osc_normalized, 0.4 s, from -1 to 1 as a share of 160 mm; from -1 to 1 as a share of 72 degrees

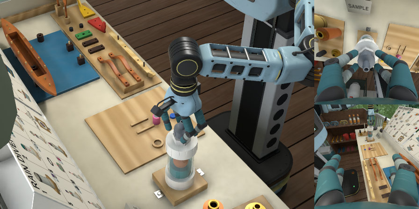R 335 -316 332, 20 89 -41, 97 -23 -2, 112, tips 19 -66 131, 19 66 131, -19 66 131, -19 -66 131. L 533 323 224, 0 0 -100, 13 -99 0, 37, tips 18 26 131, 19 -26 131, -19 -27 131, -19 26 131. Base. Camera 1013 951 1080, -39 -60 -70, -84 55 0

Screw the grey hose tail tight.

[0.000, 0.000, 0.000, 0.000, 0.000, 0.000, -1.00, 0.000, 0.000, 0.000, 0.000, 0.000, 0.000, 0.000, 0.000, 0.000, 0.000, 0.000, 0.000, -0.002, -0.004, -0.001, 0.000, 0.001, 0.687, 0.34, 0.000, 0.000, 0.000, 0.000, 0.000, 0.000, 0.000, 0.000, 0.000, 0.000, 0.000, 0.000, 0.000, 0.000, 0.000]
